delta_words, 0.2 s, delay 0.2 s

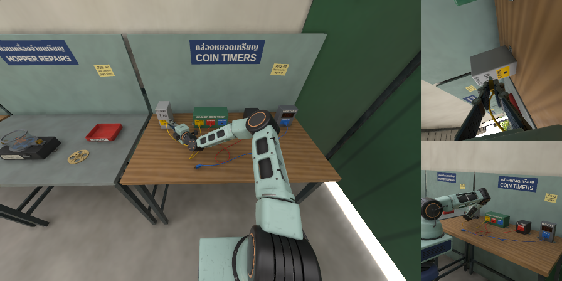R -258 545 710, -66 7 75, 1 100 -9, 13. Base. Camera 649, 0 70 71, 100 0 0

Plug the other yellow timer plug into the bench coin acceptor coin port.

R left 6 down 8 away 2 tipaway 0 close 13 B500500500
